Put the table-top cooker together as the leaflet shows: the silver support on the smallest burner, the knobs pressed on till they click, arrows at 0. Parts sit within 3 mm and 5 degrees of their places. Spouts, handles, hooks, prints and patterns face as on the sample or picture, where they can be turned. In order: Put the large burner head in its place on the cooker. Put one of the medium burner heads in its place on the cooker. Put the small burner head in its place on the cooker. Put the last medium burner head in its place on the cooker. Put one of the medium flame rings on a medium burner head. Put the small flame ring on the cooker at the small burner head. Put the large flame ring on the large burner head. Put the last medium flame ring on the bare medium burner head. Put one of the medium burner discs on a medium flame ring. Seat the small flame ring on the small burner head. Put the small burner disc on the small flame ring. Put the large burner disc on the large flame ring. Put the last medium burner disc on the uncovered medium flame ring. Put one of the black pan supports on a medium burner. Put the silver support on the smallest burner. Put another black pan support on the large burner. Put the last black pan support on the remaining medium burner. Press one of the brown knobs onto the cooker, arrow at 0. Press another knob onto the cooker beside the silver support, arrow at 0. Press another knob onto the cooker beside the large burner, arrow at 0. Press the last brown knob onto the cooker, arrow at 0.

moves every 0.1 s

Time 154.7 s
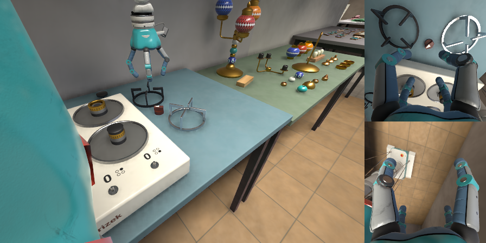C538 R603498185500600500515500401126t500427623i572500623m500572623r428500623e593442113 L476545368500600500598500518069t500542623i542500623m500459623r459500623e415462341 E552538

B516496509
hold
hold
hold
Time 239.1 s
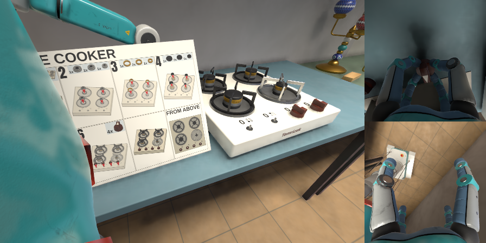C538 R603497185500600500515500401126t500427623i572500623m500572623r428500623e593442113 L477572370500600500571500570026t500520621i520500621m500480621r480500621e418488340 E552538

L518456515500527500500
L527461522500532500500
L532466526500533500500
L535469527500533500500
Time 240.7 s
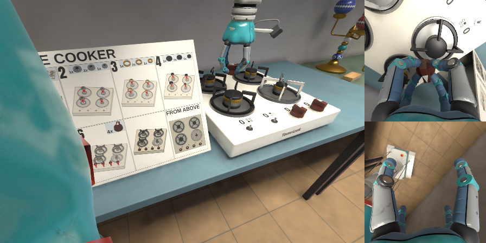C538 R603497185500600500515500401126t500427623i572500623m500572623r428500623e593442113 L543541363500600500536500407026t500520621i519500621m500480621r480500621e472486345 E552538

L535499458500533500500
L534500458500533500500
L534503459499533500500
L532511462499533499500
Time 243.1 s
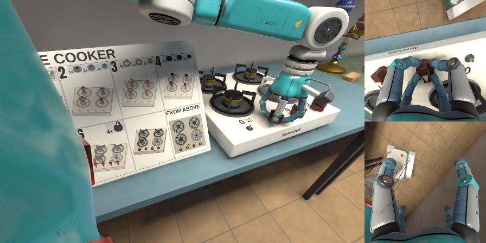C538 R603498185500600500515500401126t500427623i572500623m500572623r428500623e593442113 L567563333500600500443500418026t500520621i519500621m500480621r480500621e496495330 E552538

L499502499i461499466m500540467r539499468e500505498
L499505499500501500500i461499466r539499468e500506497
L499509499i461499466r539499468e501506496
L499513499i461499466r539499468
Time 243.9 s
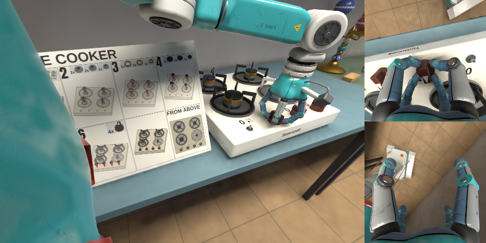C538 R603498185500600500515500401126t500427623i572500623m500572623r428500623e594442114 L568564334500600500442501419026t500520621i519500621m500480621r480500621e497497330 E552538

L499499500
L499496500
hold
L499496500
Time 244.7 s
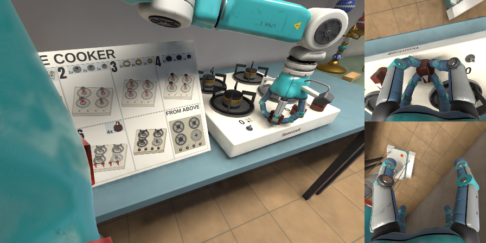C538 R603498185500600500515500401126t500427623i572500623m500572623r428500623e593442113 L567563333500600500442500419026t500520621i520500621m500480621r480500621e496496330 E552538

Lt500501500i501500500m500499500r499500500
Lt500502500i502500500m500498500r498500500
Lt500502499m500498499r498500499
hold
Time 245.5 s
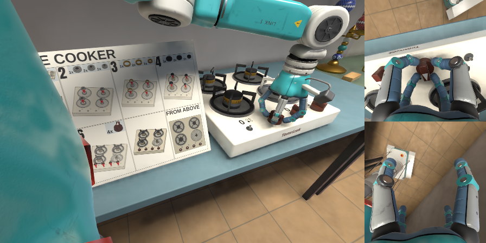C538 R603498185500600500515500401126t500427623i572500623m500572623r428500623e593442113 L567561333500600500442500419035t500525621i524500621m500476622r476500621e496495330 E552538

L495463504500497500500t500506501m500493501r494500501
L487461513500492500500t500504501i504500501r496500501
L478468524500488500500m500497501r497500501
L470481533500485500500
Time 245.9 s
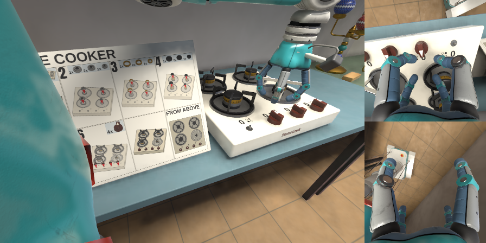C538 R603498185500600500515500401126t500427623i572500623m500572623r428500623e593442113 L562546339500600500451500413048t500531623i530500623m500469623r470500622e490488337 E552538

L465491537500484500500
L464496538500485500500t500501500
L464498539500485501500e468501511
L464499539500484500500
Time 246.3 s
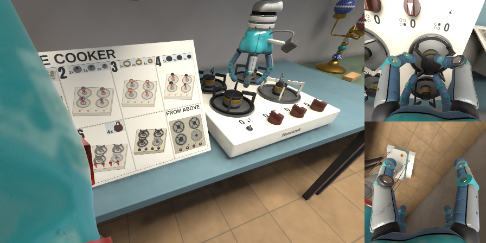C538 R603498185500600500515500401126t500427623i572500623m500572623r428500623e593442113 L547544356500600500473500404049t500531623i531500623m500469623r469500623e475487344 E552538

L463499539500484500500
L463498539500485500500
L463499538500485500500
L463499537500484500500
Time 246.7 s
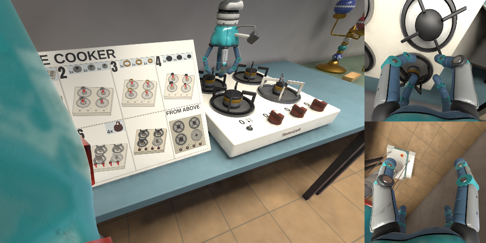C538 R603497185500600500515500401126t500427623i572500623m500572623r428500623e593442113 L531544373500600500497500400050t500532623i531500623m500469623r469500623e463485347 E552538

L460499535500484501500
L457499530500485500500
L453499522500485500500
L450498512500484500500
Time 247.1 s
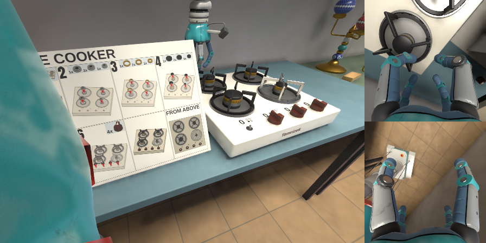C538 R603498185500600500515500401126t500427623i572500623m500572623r428500623e593442113 L512544387500600500521500402050t500532623i531500623m500469623r469500623e450483349 E552538

L448500504501484500500
L447503498500485500500
L448506493500485500500
L450511488500484500500
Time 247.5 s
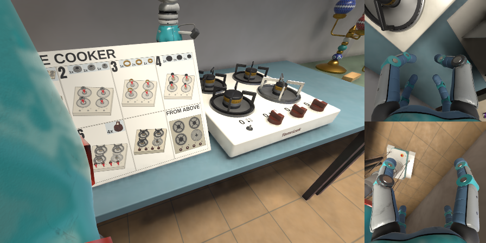C538 R603497185500600500515500401126t500427623i572500623m500572623r428500623e593442113 L489546387500600500543500410050t500532623i531500623m500469623r469500623e430478347 E552538

L453514482500484500500
L456515476500484500500
L458515471499485500500
L459515469499485500500
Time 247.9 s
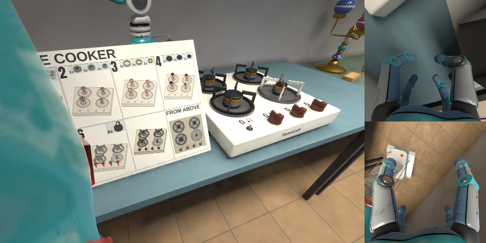C538 R603497185500600500515500401126t500427623i572500623m500572623r428500623e593442113 L469553377500600500564500423050t500532623i531500623m500469623r469500623e414470341 E552538

L460515469500484500500
L460516469500484500500
L460516468500484500500
L460515468500485500500
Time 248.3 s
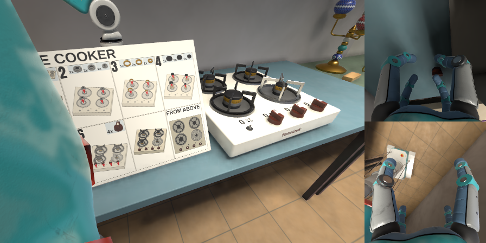C538 R603498185500600500515500401126t500427623i572500623m500572623r428500623e593442113 L452560363500600501580500441050t500532623i531500623m500469623r469500623e406458335 E552538

L463513471499486500500
L467512474499487500500
L477508482500491500500
L490503492500496500500
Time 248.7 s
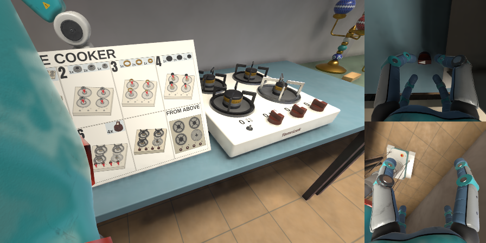C538 R603497185500600500515500401126t500427623i572500623m500572623r428500623e593442113 L438566352501600500590500456050t500532623i531500623m500469623r469500623e404452332 E552538

hold
hold
hold
hold
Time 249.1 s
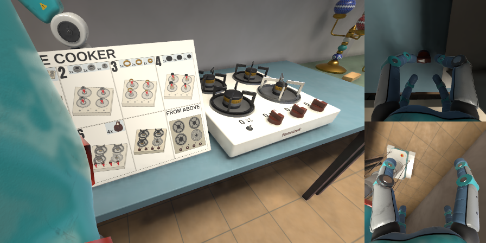C538 R603497185500600500515500401126t500427623i572500623m500572623r428500623e593442113 L437566352500600500590500457050t500532623i531500623m500469623r469500623e404451332 E552538

L499506501
L498514502
L498523502500500501500
L499527501t500497500i498500500m500503500r502500500
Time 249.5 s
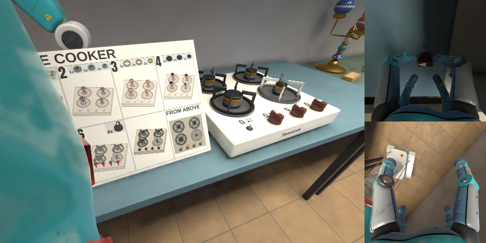C538 R603498185500600500515500401126t500427623i572500623m500572623r428500623e593442113 L437572353500600500590500457050t500532623i531500623m500469623r469500623e403458333 E552538

L500521500t500493498i490500497m500511496r510500497
L499512499t500498500i498500500m500502500r502500500
L499505499t500493498i489500497m500512496r511500497
Lt500502502i503500502m500496502r497500502
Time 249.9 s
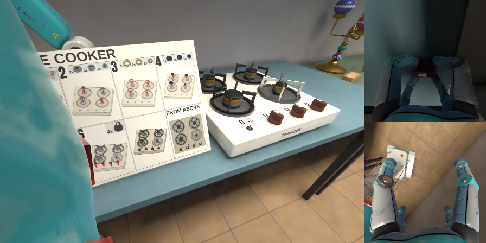C538 R603497185500600500515500401126t500427623i572500623m500572623r428500623e593442113 L437579352500600500590500457038t500527622i525500622m500475622r475500622e403465333 E552538

Lt500502501
Lt500499502i504500502m500500502r496500502
Lt500491500
Lt500495500m500505500
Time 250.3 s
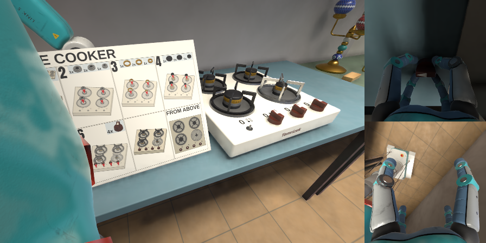C538 R603498185500600500515500401126t500427623i572500623m500572623r428500623e593442113 L437579352500600500590500457036t500524623i527500623m500475623r472500623e403465333 E552538

Lt500494500m500505500
Lt500493497i490500496m500510496r511500496
Lt500480489i471500485m500528484r530500485
Lt500470478i459500470m500541467r541500470
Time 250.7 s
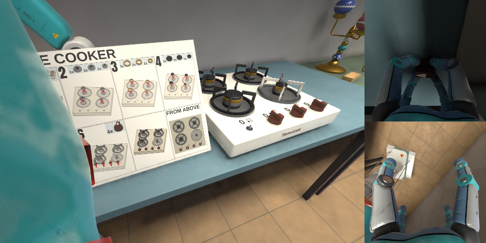C538 R603498185500600500515500401126t500427623i572500623m500572623r428500623e593442113 L437579352500600500590500457029t500520623i521500621m500478623r479500621e403465333 E552538

Lt500468476i461500469m500543462r539500469
Li462500470m500542464
hold
hold
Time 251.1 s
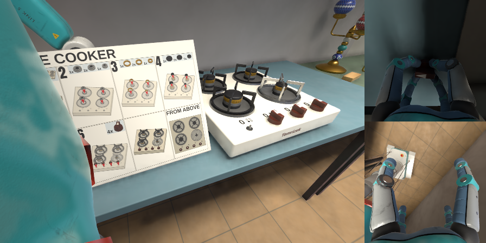C538 R603497185500600500515500401126t500427623i572500623m500572623r428500623e593442113 L437579352500600500590500457027t500519622i520500620m500479622r480500621e403465333 E552538

L501482501
L504466504
L517464514
L530470524500499500500
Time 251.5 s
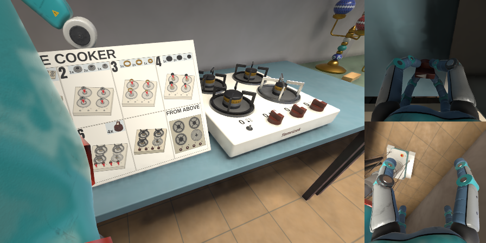C538 R603498185500600500515500401126t500427623i572500623m500572623r428500623e593442114 L442567357500600500590501457027t500519622i520500620m500479622r480500621e404457333 E552538

L537475530500498500500
L539479532500498500500
L540481532
L541482532500499500500
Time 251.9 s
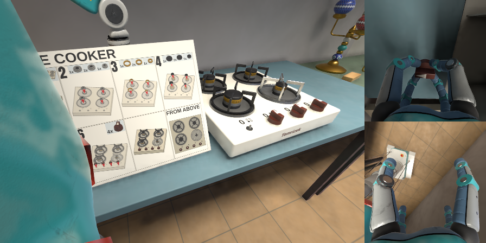C538 R603498185500600500515500401126t500427623i572500623m500572623r428500623e593442113 L459558371500600500591500460027t500519622i520500620m500479622r480500621e408464337 E552538

L541483533500498500500
L540483533
L540483532501499500500
L541482530501499500500
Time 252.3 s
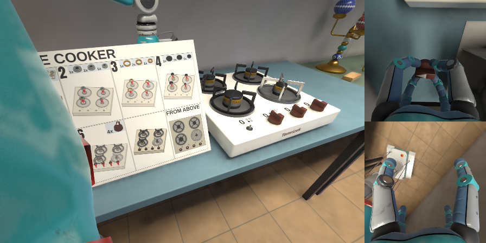C538 R603497185500600500515500401126t500427623i572500623m500572623r428500623e593442113 L477551385500600500592500462026t500519622i520500620m500479622r480500621e419476343 E552538

L544483527501498500500
L547484522
L549487513500499500500
L551489503500498500500
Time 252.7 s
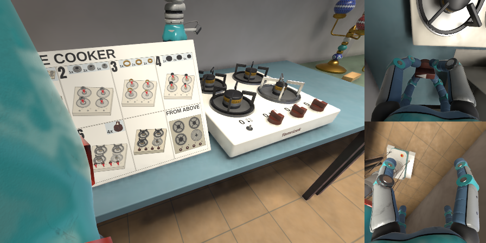C538 R603498185500600500515500401126t500427623i572500623m500572623r428500623e593442113 L499545393500600499593500464026t500519622i520500620m500479622r480500621e440482348 E552538

L552492493
L550495484501499500500
L548497477501499500500
L546498473501498500500
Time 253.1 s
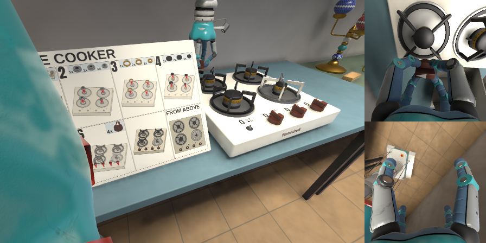C538 R603498185500600500515500401126t500427623i572500623m500572623r428500623e593442113 L521543385499600500594501466026t500519622i520500620m500479622r480500621e457484348 E552538

L543499468
L540499463500499499500
L534499458500498499500
L527499454500498500500
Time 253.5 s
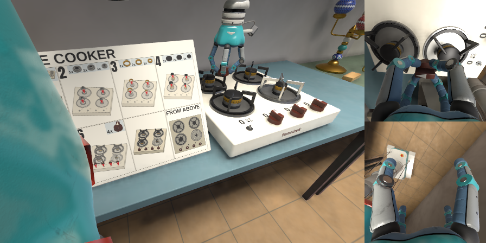C538 R603498185500600500515500401126t500427623i572500623m500572623r428500623e593442113 L537543368500600501595500469026t500519622i520500620m500479622r480500621e468487346 E552538

L521498450
L516498448499499500500
L511499447499498500500
L508501446500498500500
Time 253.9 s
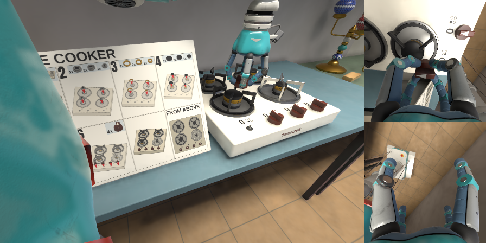C538 R603498185500600500515500401126t500427623i572500623m500572623r428500623e593442113 L544543345500600500596500471026t500519622i520500620m500479622r480500621e472489345 E552538

L507505447500498500500
L507512450
L505521463499499500500
L503526477
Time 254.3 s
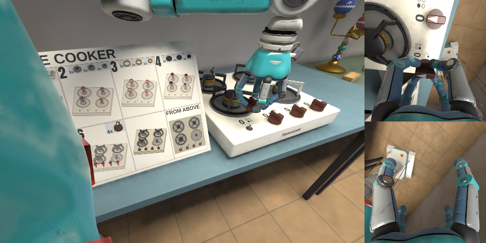C538 R603498185500600500515500401126t500427623i572500623m500572623r428500623e593442113 L547551327500600500596500473026t500519622i520500620m500479622r480500621e476495341 E552538

L501517489500499500500
L499505497
L499499500
Li463499471r537499470
L500500500
